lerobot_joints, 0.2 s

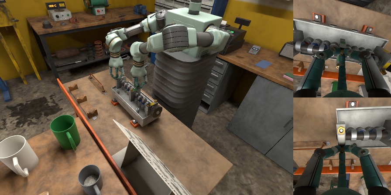R joints 60 40 -60 115 -159 136 137, 445 -197 177, 0 0 -100, 53 85 1, 8, tips 0 -12 146, 11 6 146, -10 6 146. L joints 104 3 -119 108 -103 69 -147, 392 -32 177, 0 0 -100, -67 75 0, 8, tips 0 12 146, 10 -6 146, -10 -6 146. Torso joints 495. Base. Camera 885 609 780, -50 -57 -65, -77 63 5
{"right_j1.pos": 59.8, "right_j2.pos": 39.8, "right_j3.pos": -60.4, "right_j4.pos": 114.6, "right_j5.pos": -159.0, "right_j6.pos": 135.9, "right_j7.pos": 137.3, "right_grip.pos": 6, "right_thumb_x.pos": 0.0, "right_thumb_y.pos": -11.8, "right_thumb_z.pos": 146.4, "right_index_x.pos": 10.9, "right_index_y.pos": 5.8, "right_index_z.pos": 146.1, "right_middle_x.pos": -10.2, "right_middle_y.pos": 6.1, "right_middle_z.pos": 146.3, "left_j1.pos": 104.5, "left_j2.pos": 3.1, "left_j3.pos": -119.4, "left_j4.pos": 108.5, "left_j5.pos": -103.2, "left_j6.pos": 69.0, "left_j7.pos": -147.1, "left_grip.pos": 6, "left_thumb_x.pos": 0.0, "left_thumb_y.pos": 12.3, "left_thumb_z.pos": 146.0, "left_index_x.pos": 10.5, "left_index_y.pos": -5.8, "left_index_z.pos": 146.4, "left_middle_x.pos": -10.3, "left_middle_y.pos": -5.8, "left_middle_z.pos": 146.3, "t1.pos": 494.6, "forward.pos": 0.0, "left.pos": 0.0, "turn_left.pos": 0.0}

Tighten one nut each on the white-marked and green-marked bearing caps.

{"right_j1.pos": 60.3, "right_j2.pos": 39.8, "right_j3.pos": -60.7, "right_j4.pos": 114.6, "right_j5.pos": -158.5, "right_j6.pos": 135.8, "right_j7.pos": 136.6, "right_grip.pos": 0, "right_thumb_x.pos": 0.0, "right_thumb_y.pos": -4.8, "right_thumb_z.pos": 143.4, "right_index_x.pos": 2.9, "right_index_y.pos": 1.3, "right_index_z.pos": 142.1, "right_middle_x.pos": -2.7, "right_middle_y.pos": 0.6, "right_middle_z.pos": 141.8, "left_j1.pos": 104.5, "left_j2.pos": 3.1, "left_j3.pos": -119.3, "left_j4.pos": 108.4, "left_j5.pos": -103.0, "left_j6.pos": 69.2, "left_j7.pos": -146.4, "left_grip.pos": 0, "left_thumb_x.pos": 0.0, "left_thumb_y.pos": 6.3, "left_thumb_z.pos": 143.0, "left_index_x.pos": 2.5, "left_index_y.pos": -0.8, "left_index_z.pos": 141.9, "left_middle_x.pos": -1.8, "left_middle_y.pos": -1.3, "left_middle_z.pos": 141.8, "t1.pos": 494.6, "forward.pos": 0.1, "left.pos": 0.0, "turn_left.pos": 0.0}
